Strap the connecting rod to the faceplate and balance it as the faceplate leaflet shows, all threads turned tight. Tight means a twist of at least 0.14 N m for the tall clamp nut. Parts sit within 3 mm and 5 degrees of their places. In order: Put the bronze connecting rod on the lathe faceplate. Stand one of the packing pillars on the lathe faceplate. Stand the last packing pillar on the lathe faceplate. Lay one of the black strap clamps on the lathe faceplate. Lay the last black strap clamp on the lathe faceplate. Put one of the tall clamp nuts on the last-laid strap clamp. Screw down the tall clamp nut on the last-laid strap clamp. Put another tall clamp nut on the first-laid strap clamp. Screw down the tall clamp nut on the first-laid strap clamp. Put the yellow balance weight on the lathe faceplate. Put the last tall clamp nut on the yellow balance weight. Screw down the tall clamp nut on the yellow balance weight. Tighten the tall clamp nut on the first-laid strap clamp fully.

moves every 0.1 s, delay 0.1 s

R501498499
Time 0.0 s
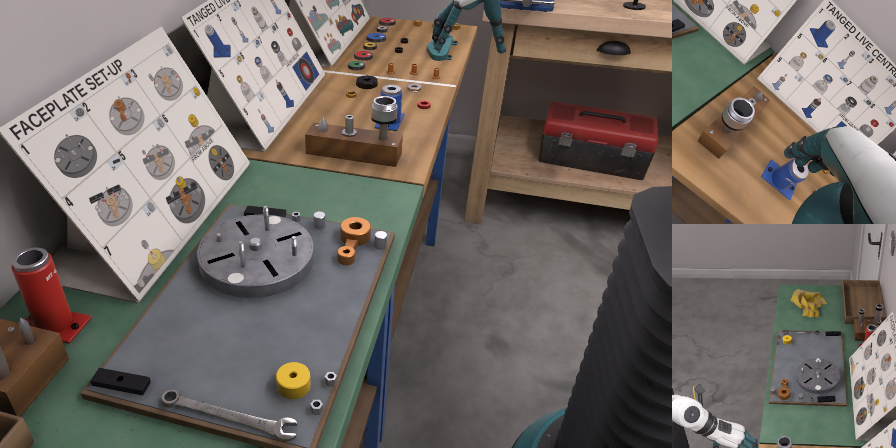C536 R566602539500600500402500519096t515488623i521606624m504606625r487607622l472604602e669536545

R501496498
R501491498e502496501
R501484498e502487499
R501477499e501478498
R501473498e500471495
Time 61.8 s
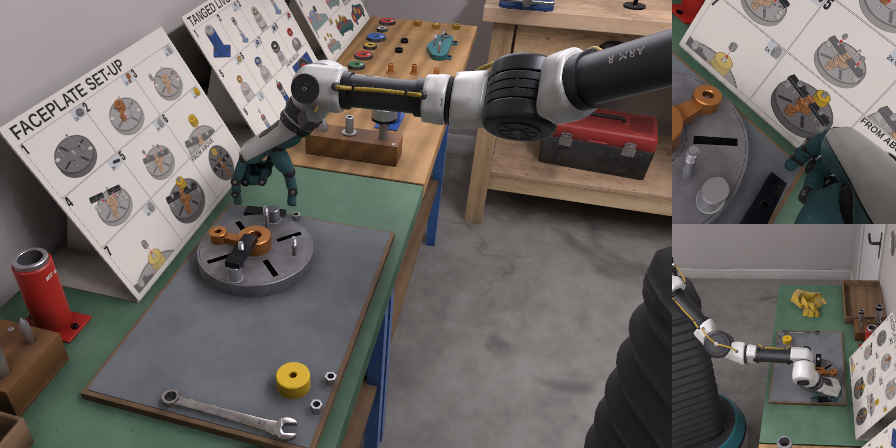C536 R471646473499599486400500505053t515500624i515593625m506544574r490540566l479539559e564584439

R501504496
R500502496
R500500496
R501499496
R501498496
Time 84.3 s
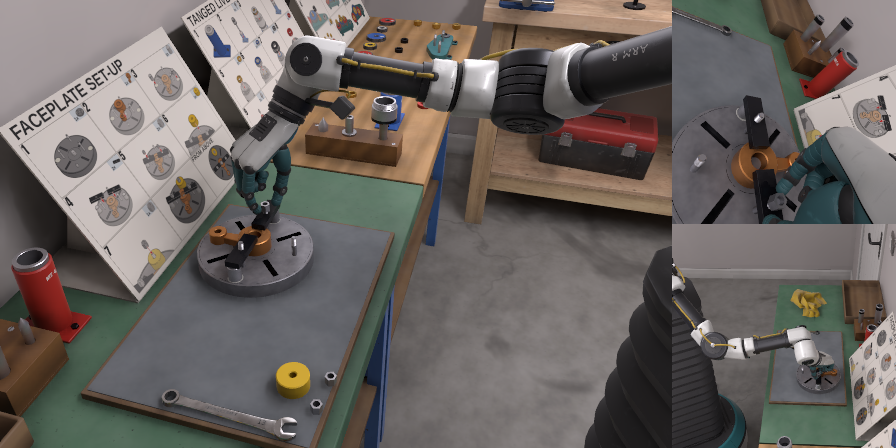C536 R474634452500600500424500435010t515529624i515564625m507543574r490541566l478539560e567583442

R501498498500471500500
R502497497500480500500
hold
R503497499501498500500
hold
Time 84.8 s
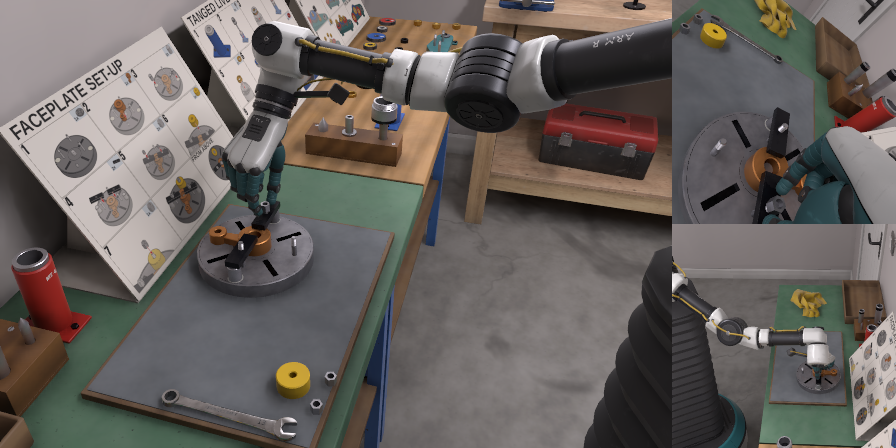C536 R474634452500600499450500414010t515529624i515564625m507543574r490541566l478539560e551577434

hold
Rt500505500i500495500
R502497499500502500500
R502497499500504500500t500505500
R503497499501507500500t500505500i501495500
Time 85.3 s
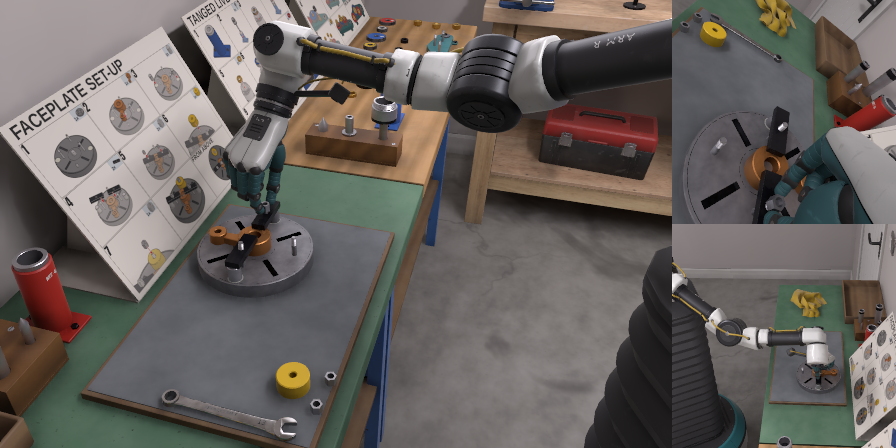C536 R474633452500600500448500414004t515533624i515561626m507543574r490541566l478539560e551577434

R503497499501514500500t500505500i500499500
R503498500500522500500t500501500i500498500
R503498500500532501500t501505498i501493498r500500499l501500499
R502499499500539501500t502510496i502486495m500500497r500500497l501500497
R502498498500543501500t502513495i503482493
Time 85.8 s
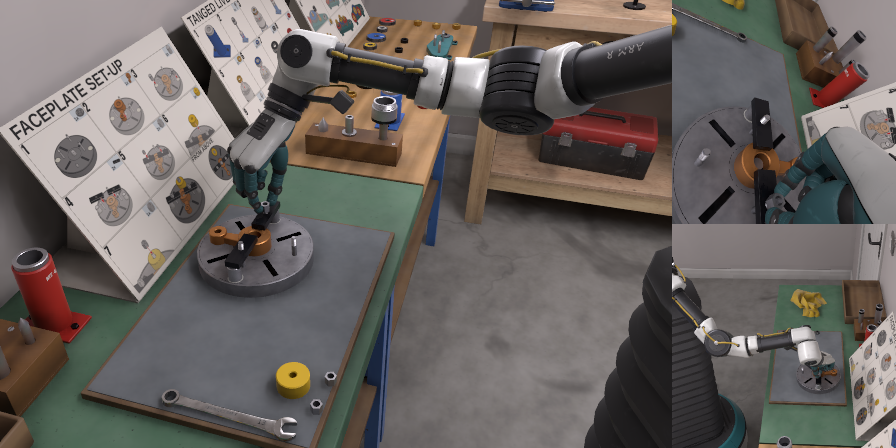C536 R474633452500600501423501436001t515536624i515561626m507543574r490541566l479539559e563582441

R502498498499543501500i503483494m500500497r500500497l501500497
R502498499500543501500m500500497r500500497l501500497
R502498499500544500500i503485495m500500497
R502498498500546500500m500500497r500500497l500500498
R501498498500549500500m500500497l500500498
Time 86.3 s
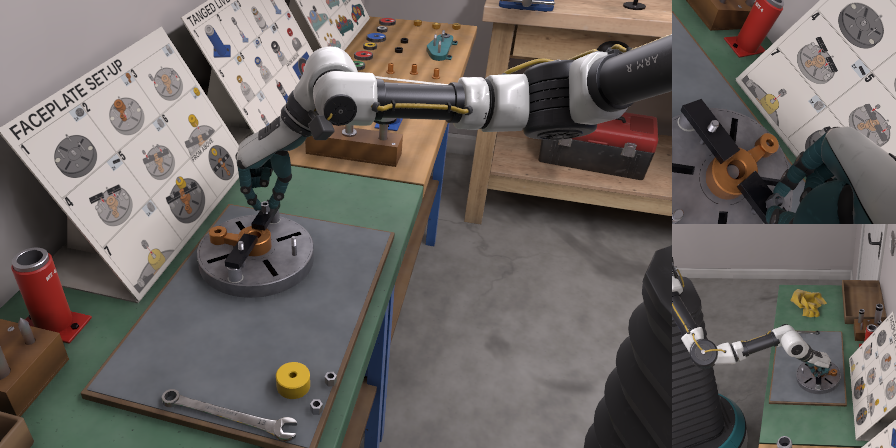C536 R474633452500600500400500508000t515537624i517560626m507544568r490540560l479539554e579590443

R501498499501552500500i502484494m500500497r500501497
R501498499501555500500
R501498499501556500500m500500497r500501498l500501499
R501498499501556500500
R501498499501556499500
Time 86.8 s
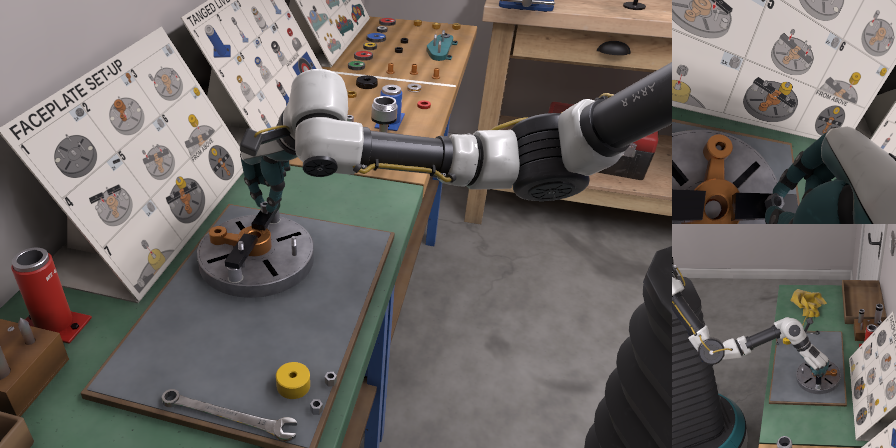C536 R474633452499600499442500582000t515536624i517559625m507544564r490541557l479540552e569602424

R501498499501557499500t502513496m500501499r500501499l500501499
R501498499500556499500
R501498498501553499500
R501498499501547499500i501487495r499501499l500501499
R501498499501542499500
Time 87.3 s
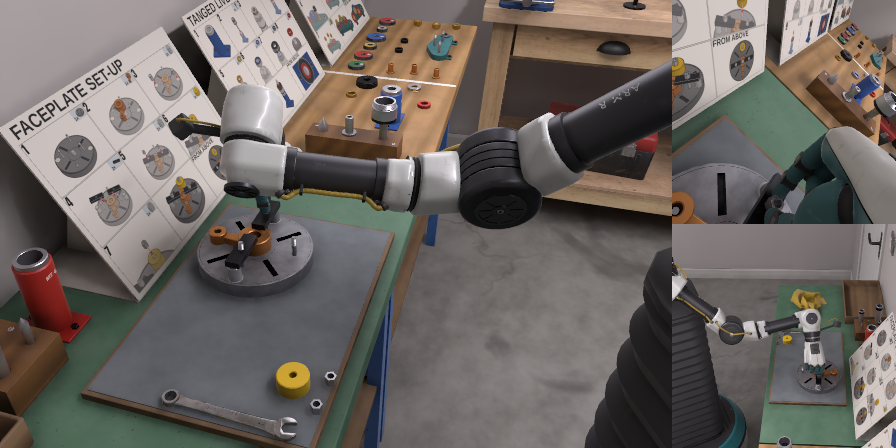C536 R474633452499600500519500598001t515535624i517558625m507545563r490542557l478541551e551596408

R501497499500529500500
R502497499500515500500
Rt503512496i501490497m500501499
Rt503507498i501495499
Rm500500501r500500501l501500501
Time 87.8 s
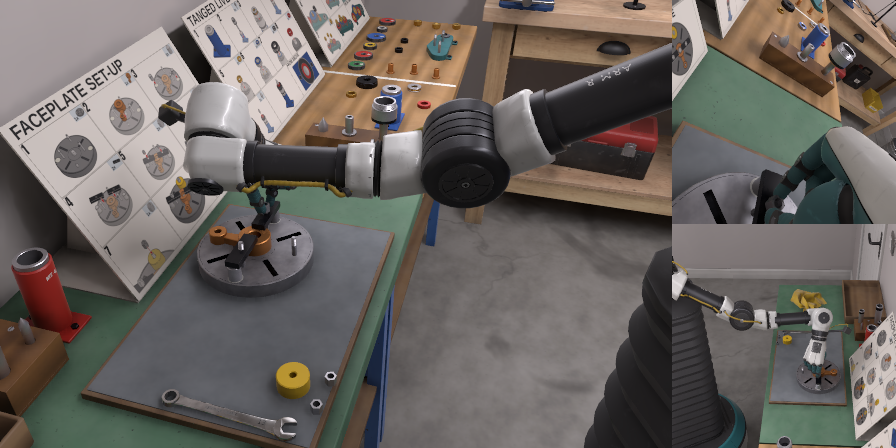C536 R474633452500600500550500586002t515535624i516559625m507545562r490543556l478542550e539584403

R502498499500498500500t501505499i500496499l500500501
R502498499500494500500t500501500i500499500m500500501r500500499l500499500
R502498500500487500500t500499500i500501500m500500499r500500499l500500499
R502498500500474500500t500497500i500503500
R502498499500462500500t499496499i499504499
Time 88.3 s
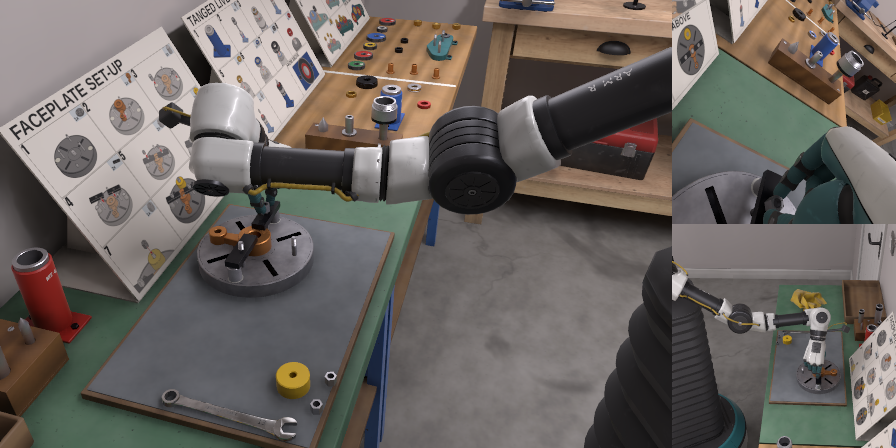C536 R474633452500600500541500591004t516533625i516560626m507545563r490543556l478542550e541587404

R503499499500453500500
R502498499500448500500m500500501r500500501l500500501
R502498500500444500500t500499500i500501500m500497504r500499502l501497503
R501498499500442501500m499499507r500498506l500499504
R501498499500442501500m499500505r500499504l501499506
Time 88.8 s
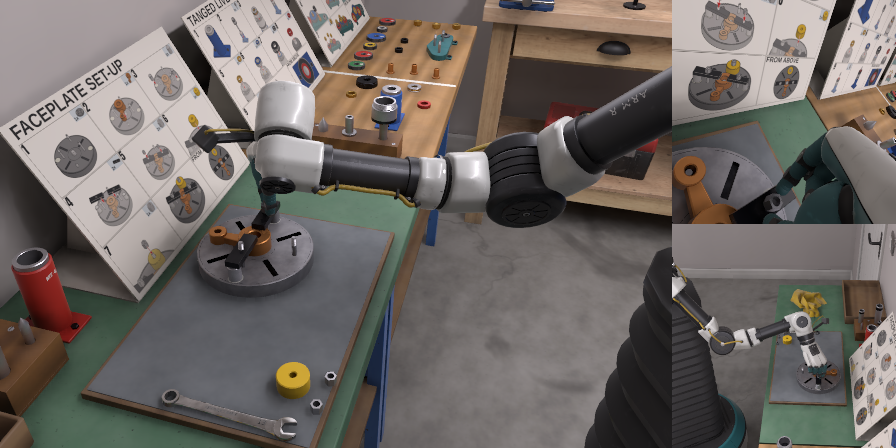C536 R475633452501600500462500592009t515530624i515564625m507543565r490542557l478540552e561601415

R501498499500441501500m500500503l501499505
R501497499499442500500m500501504r500498503l500500503
R501498499499445500500r500498503l500500502
R500497499499448500500m500501504r500499503
R500498500499453501500
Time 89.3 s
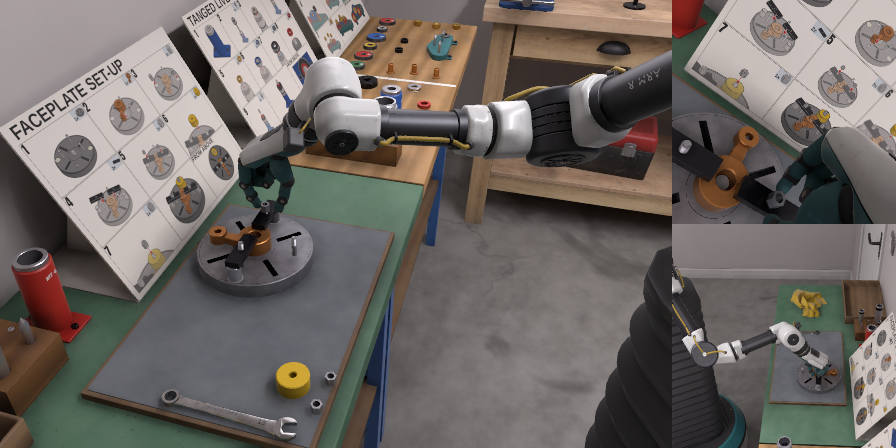C536 R475633452501600501403500524010t515529624i515565625m506544572r490539563l478540558e578594439

R500497500499456501500r500501501l501500501
R500498501499457500500r500501501
R500497501499457500500r500501501
R500498500499458500500
R500498499499461500500r500500501
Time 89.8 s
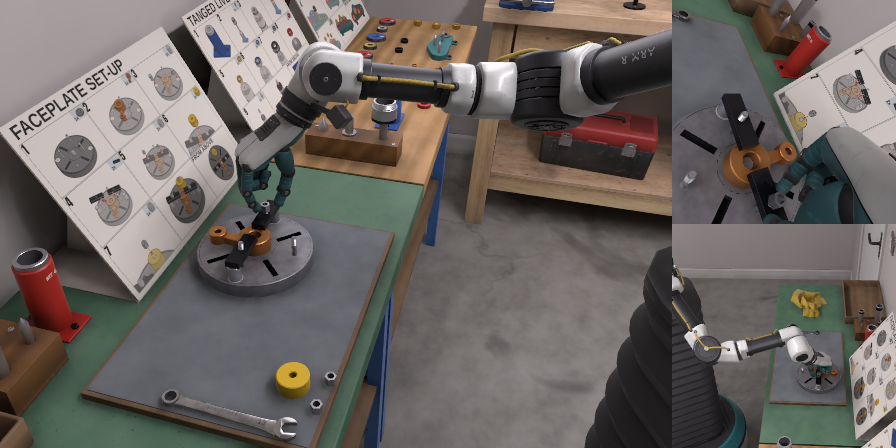C536 R475633452500600501412501453010t515529624i515565625m507544573r490540565l479540559e574584445

R500498498500464500500
R500497499500467500500
R501497498500473500500
R502497498500484500500
R503498498m500500501
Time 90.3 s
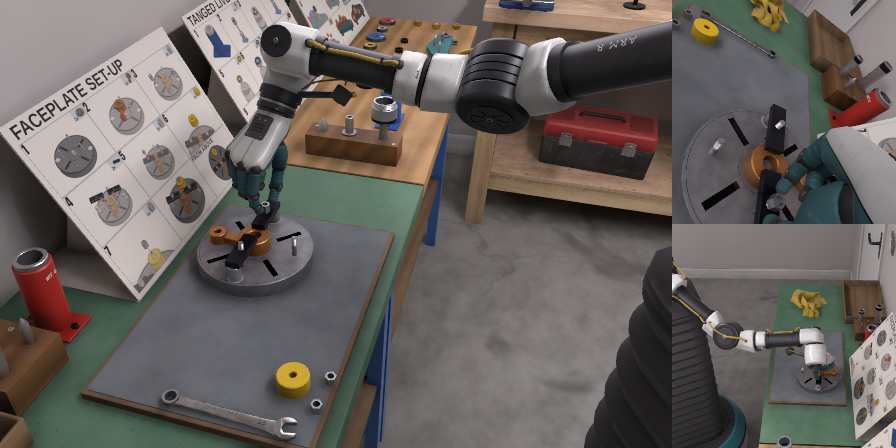C536 R474633452500600500447499415010t515529624i515564625m507544573r490540566l479540559e554579436

hold
hold
R502497499500500500500
hold
R501498498t500504500i500496500
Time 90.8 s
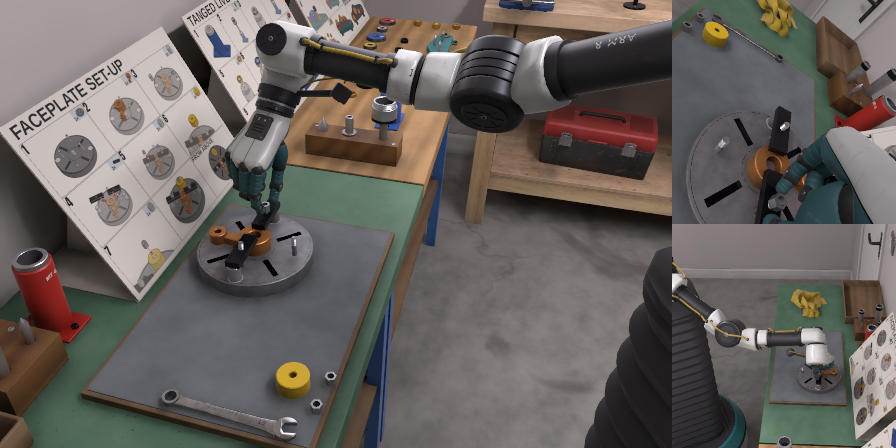C536 R474633452500600500450500414010t515529624i515564625m507544574r490540566l479540559e552577434

R500498498500501500500
R500498498500503500500i500496500
R501497498501505500500t500503500i501495500
R502498499501509500500t500503500
R502497499500516500500t500501500i500501500
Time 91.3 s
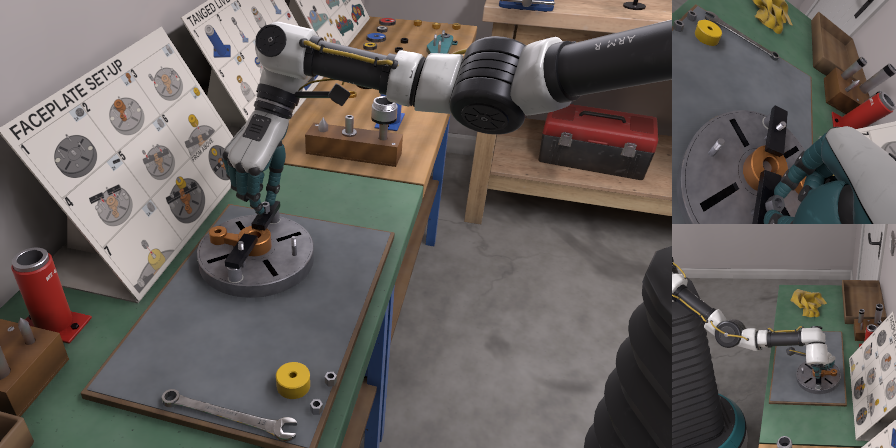C536 R474633452500600500446500416004t515533624i516560626m507544574r490540566l479540559e553578435

R502498500500526500500t501504499i501495498m500500499r500500499
R503498500500535500500t501509497i501489496m500500497r500500497l500500498
R503498499500541501500t501513496i502484495
R503498498500543501500m500500497r500500497l501500497
R502498498500543501500m500500497r500500497
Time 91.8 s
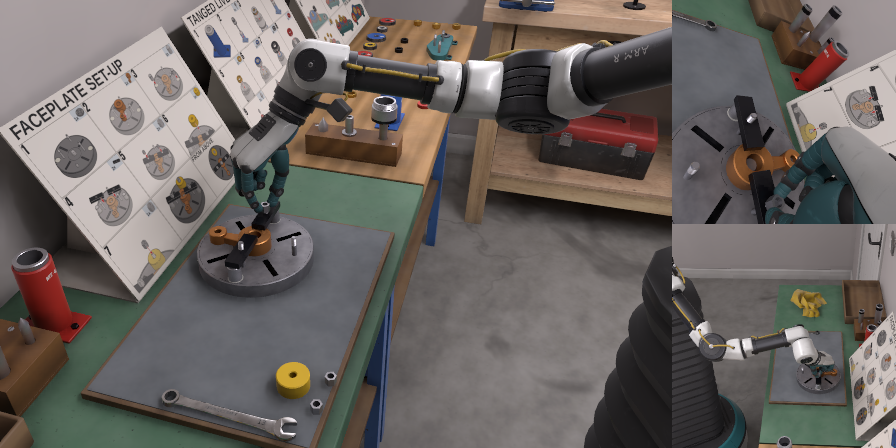C536 R474633452501600500409501459001t515536624i516559626m507544571r490540563l479540557e573585445

R501498498500544501500t502511496i503485494m500500497l501501498
R501498498500545500500m500500497r500500497l500500498
R501498498500546500500m500500497l500500498
R502498498501550500500t503511496i502486495m500500497r500501497l500500498
R501498498501553500500
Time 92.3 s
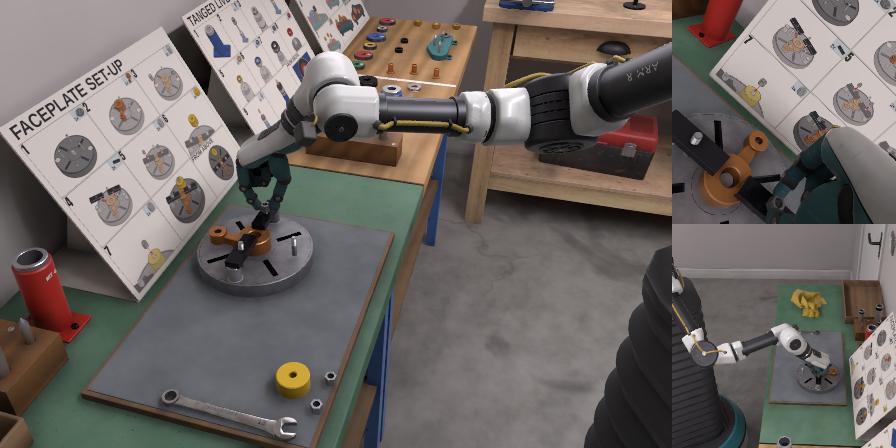C536 R474633452500600499403500522001t514536624i517559625m507544567r490540560l479540554e578591442

R501498498501556500500m500500497r500501498l500501498
R501498498501556500500
R501498498501556499500
R501498498500556499500m500501498r499501499l500501499
R500498498500556499500
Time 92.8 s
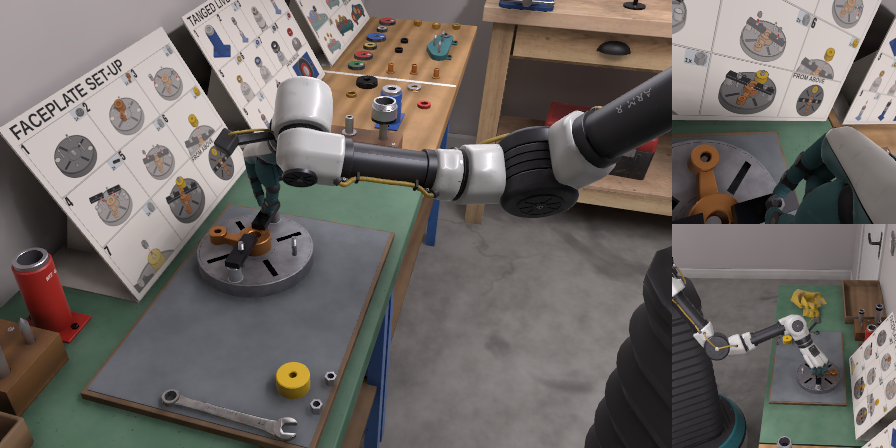C536 R474633452499600499465501594002t515535624i516558625m507545563r490541557l478541552e562601417

R500498498501555499500
R500498497501551499500t503512496r500502499
R501498497501545499500
R501497498500538499500
R501497498500525499500
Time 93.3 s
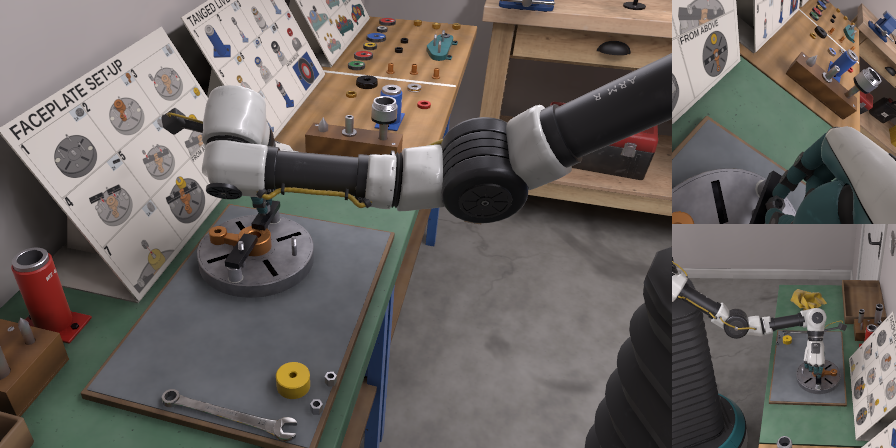C536 R474634452500600500542500591002t515535624i516558625m507545562r490543556l478542551e541588404

hold
hold
hold
R501497498500495500500t502509498i501491497
R501497498500488500500t500503499i500497499
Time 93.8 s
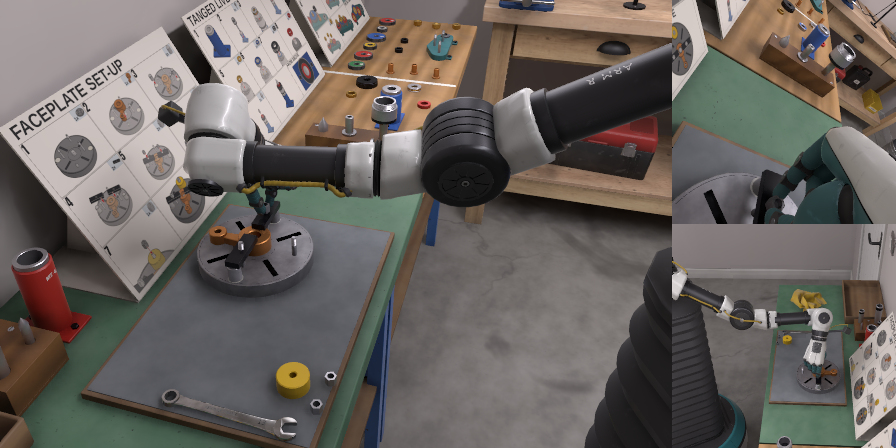C536 R474634452500600500550500587002t515535624i516558625m507545562r490543556l478542551e538584403

R501498498500475500500t500498500i500501500
R501498499500464500500t500496500i500503500
R502498499500455500500
R502498499500449500500t500498500
R503498499500445500500
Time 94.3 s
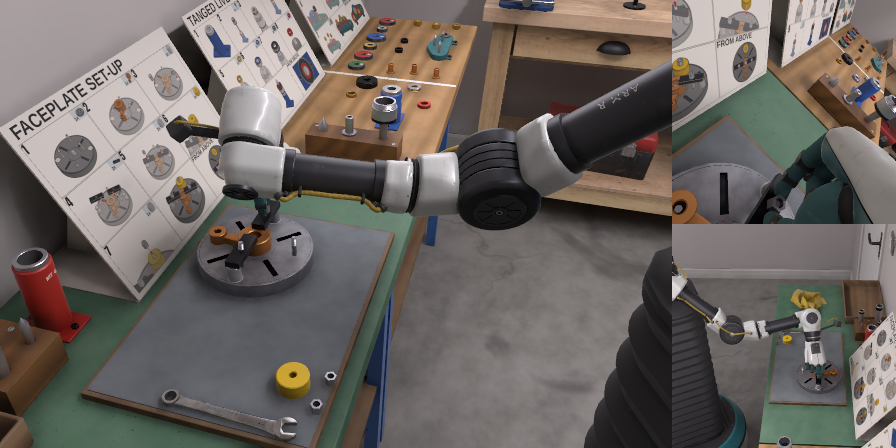C536 R474633452500600500501500600007t515531624i516562625m507545562r490543556l478542551e550596408

R502498499500442500500
R501498499500441500500
R501498499499441500500
R501498499499443500500i500501500m500500502r500499501l500499501
R501497499499445500500r500499502
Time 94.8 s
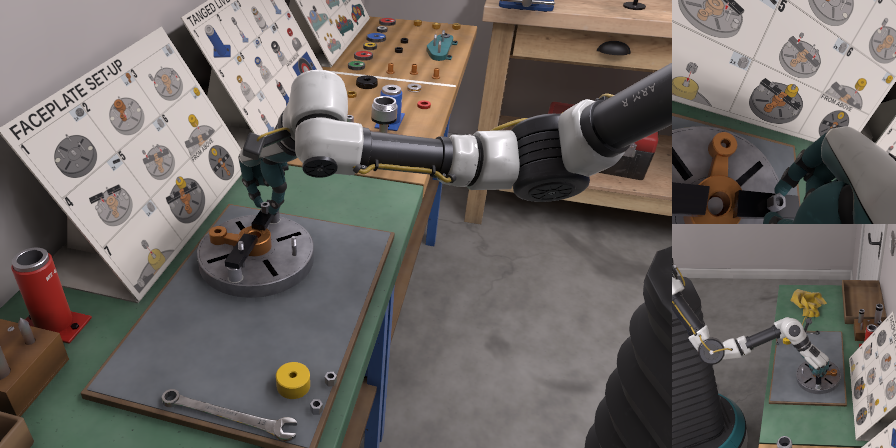C536 R474634452501600501414500552008t515531624i516563626m507545563r490543556l478542551e575598433

R501497500499448501500l500500501
R500497500499452501500m500500502r500500502l501500502
R500498501499455500500m500499501
R500498501499457500500m500499501
R500498501499458500500t500499501m500498504r500498503l500498503
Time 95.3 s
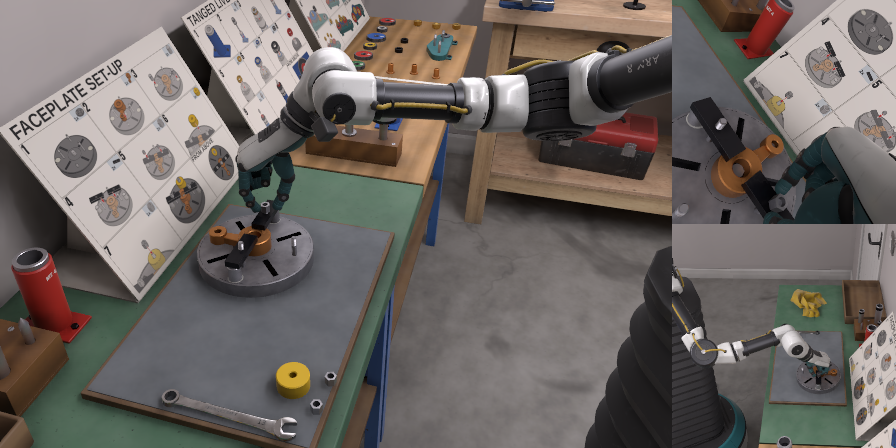C536 R474634452501600501403501475008t515531624i516563626m507545565r490542559l478541554e576586445

R500498500499458500500i499501500m499500504r500498504l500499504
R500497499499460500500m499500504l500499504
R500497499499465500500t500499500m500501503r500500502
R501498499500468500500m500500502r500500502
R501498499500471500500m500500502r500500502l501500501
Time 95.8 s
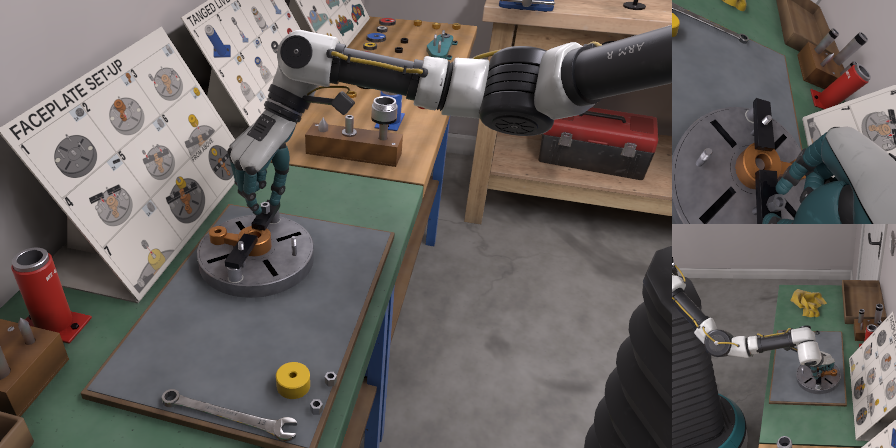C536 R474634452500600500435500424010t515530624i515565626m507544570r490540563l478540558e559581438

R502498497500480500500m500500502r500500502
R502497497500491500500m500500502r500500502
Rm500500502
Rm500500502l500499501
hold
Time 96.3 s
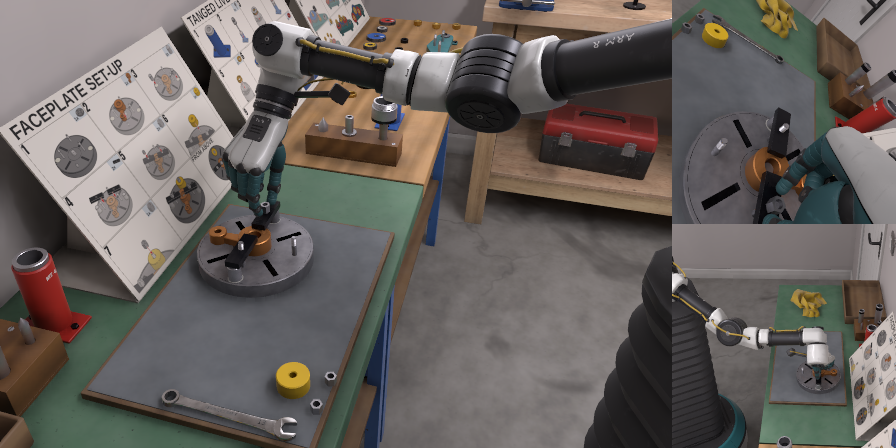C536 R474634452500600500450500413010t515529624i515565626m506544573r490540566l479540559e551577434

hold
Rt500505500i501494500
R502498498501502500500
R502498499501504500500i501494500
R502498500501507500500t500504500i500494500
R502498500500513500500t500503499i500495498
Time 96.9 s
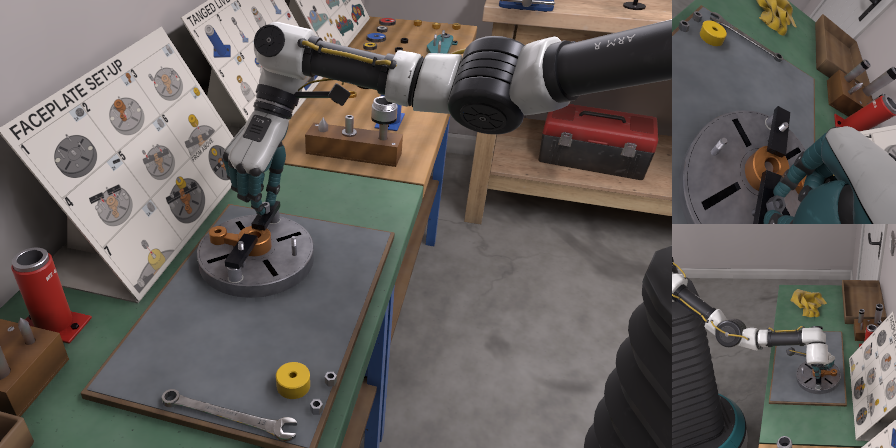C536 R474634452500600501448501415004t515533624i516560626m507544574r490540566l479539560e552578434

R502498499500522500500t501507497i501490496m500500498r500500498l500501498
R503498500500532500500t502513495i503485494m500500497r500500497l501500497
R503498500500540501500m500500497l501500497
R503497499500543501500m500500497r500500497l501501497
R503497498500543501500t501511497m500500497r500500497l501500497
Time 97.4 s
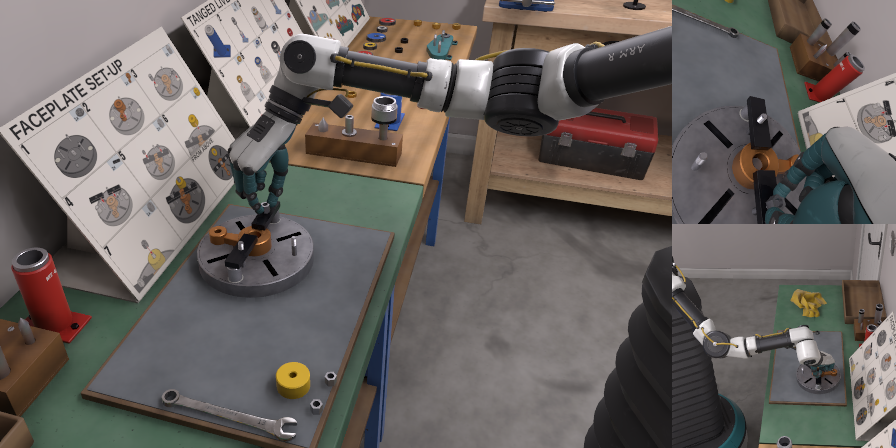C536 R474634452501600501419501441001t515536623i516559626m507544571r490540563l479539557e567584442

R502497498500543501500m500500497l500500498
R502498498500544501500m500500497r500500497l500500498
R502498498500546501500
R502498498500549500500i502484494m500500497r500501497l500501498
R501498499500552500500
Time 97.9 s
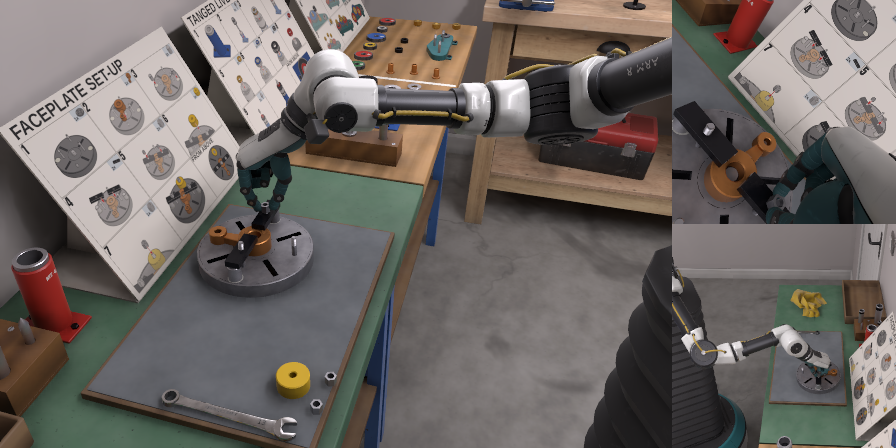C536 R474634452500600500401500516000t514536624i516559626m507544567r490540559l479540554e579593441

R501498499501555500500i502485494m500500497l500501498
R502498498501556500500r499501499
R502498498501557500500
R501498498501557500500m500501499r500501499l500501499
R501498498501556499500
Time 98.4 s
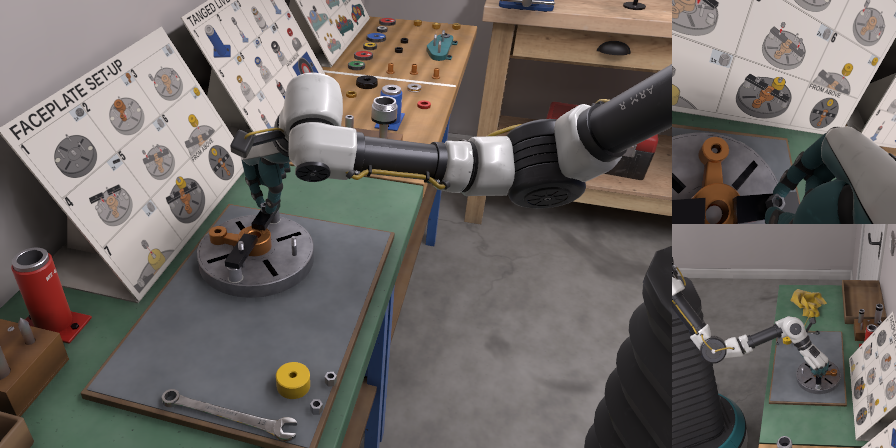C536 R474634452499600499442500582001t515536624i516559625m507544564r490541557l478541551e568602423

R501497498501556499500
R501497498501553499500t502512496r499501499
R501497498501547500500
R501497498500542500500
R502497498500531500500
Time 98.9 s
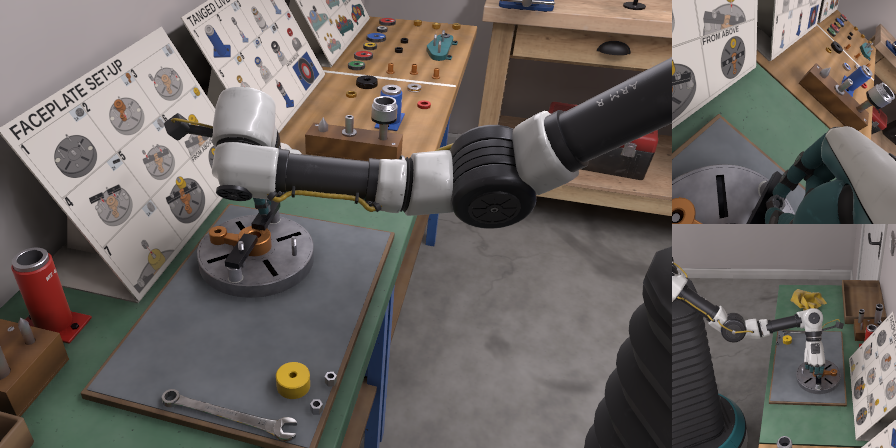C536 R474634452500600500525500597001t515535624i516558625m507545563r490542556l478542551e546593406

hold
Rt502511496i501487495r500501500
Rt502507498i501491497
Rt501504499i500494498l500500501
R502497499500499500500t501503499i501496499
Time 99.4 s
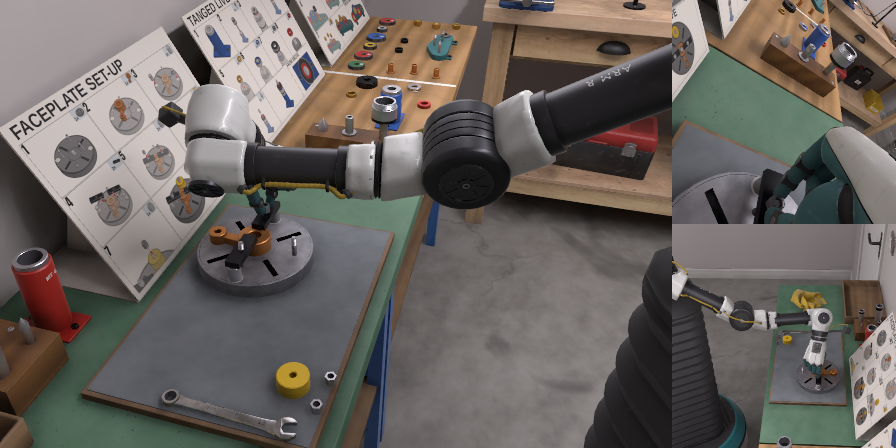C536 R474634452500600500550500587002t516535624i516559625m507545563r490543556l478542551e539585403

R501497499500495500500t500501500i500499500l501500500
R502497499500487500500t500499500i500501500l500500499
R502497499500473500500t499497500i499503500
R502497499500462500500t500496500
R502498499500453500500r500499500
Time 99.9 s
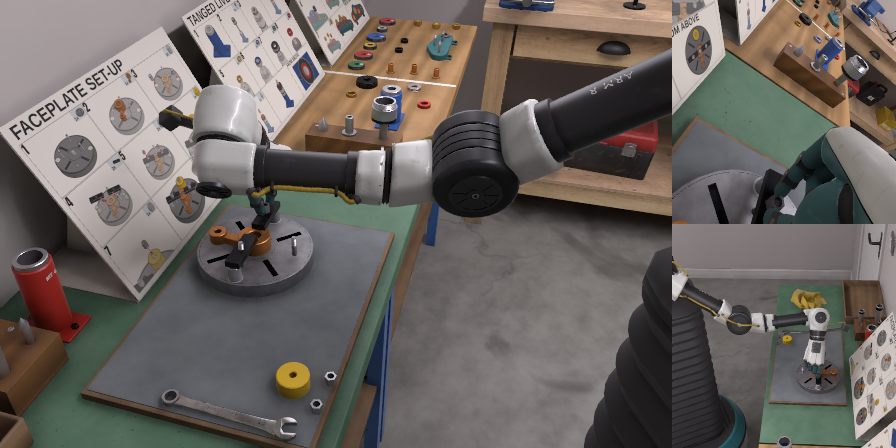C536 R474633451500600500535500594005t516534624i515561626m507545563r490543556l478542550e543590405

R502498500500448500500t500498500m500499503r500499502l501500501
R502499500500444500500i500501500m500498504r500500503l501497503
R501498500500443500500r500500503
R501498499500442500500m500498504r500500504l500499504
R501498499500442501500t500499500m500498504r500497504l501500503
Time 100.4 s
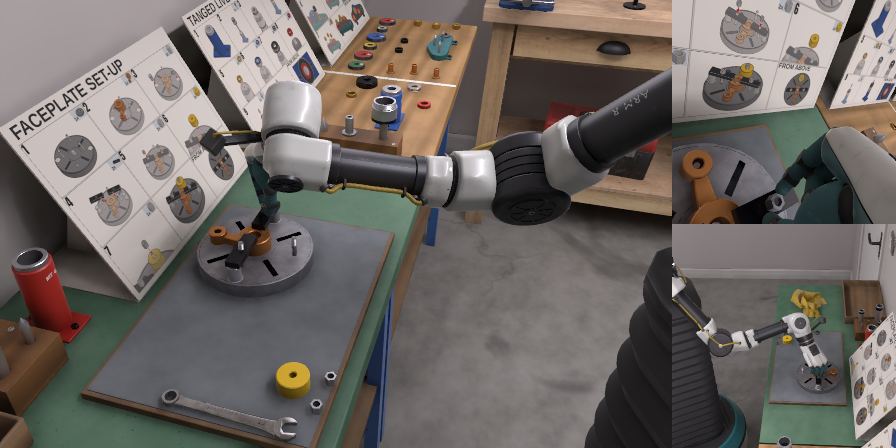C536 R474634452501600500453500588008t516530624i515564626m507543566r490543559l478539553e565602419

R501498499499443501500m499501506r500497504
R501498499499445500500r500498503l500501503
R501497500499448500500l500500503
R501497500499452500500m500501502r500500502l500500502
R500497501499455501500m500500501
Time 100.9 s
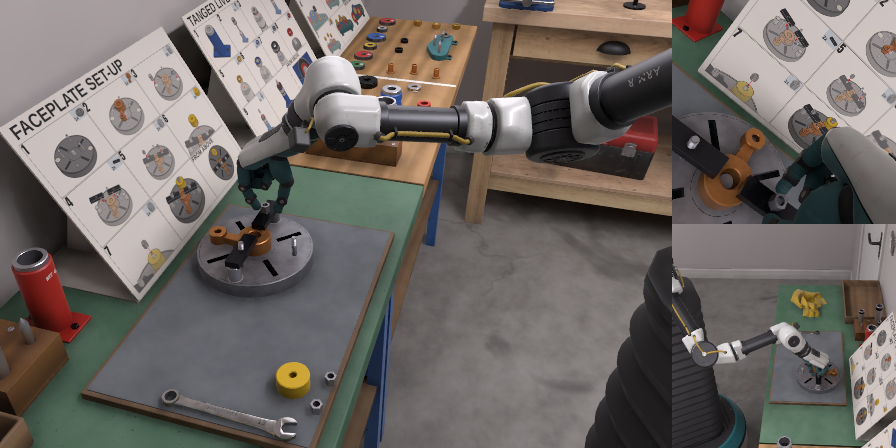C536 R475634451501600501400501508009t515530624i515564626m506544573r490540564l478540558e579589444

R500498501499457500500l501500501
R500498501499458500500
R500498500499459500500
R500498499499461500500
R500498499500465500500
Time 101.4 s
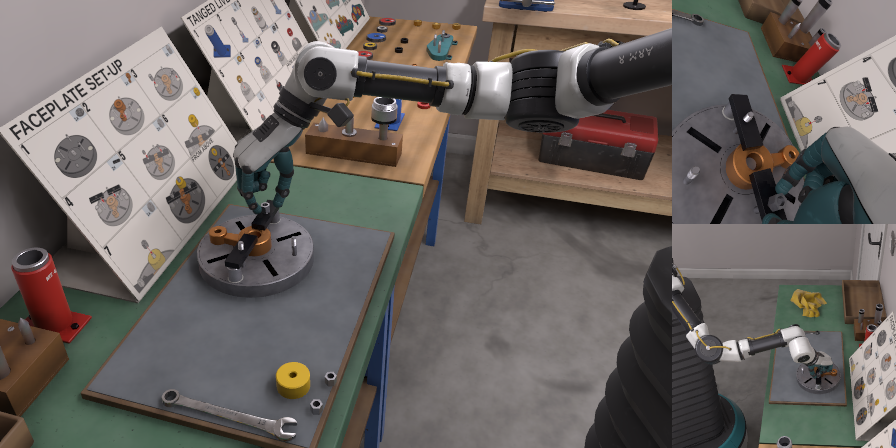C536 R474634452500600501419501442009t515530624i515564626m506544574r490540565l479539559e567583442

R500498499500467500500
R501498498500472500500
R502497497500483500500r500500501
hold
hold
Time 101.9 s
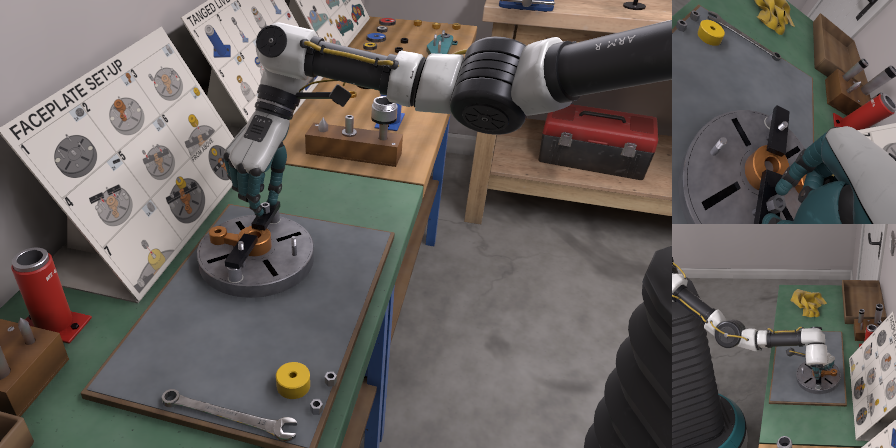C536 R474634452500600500449500414009t515530624i515564626m506543574r490540566l479539559e552577434

hold
hold
R501498499500501500500t499503501i500495500
R500498499500502500500t499504500i500494500
R501498499500503500500t500505500i501494500
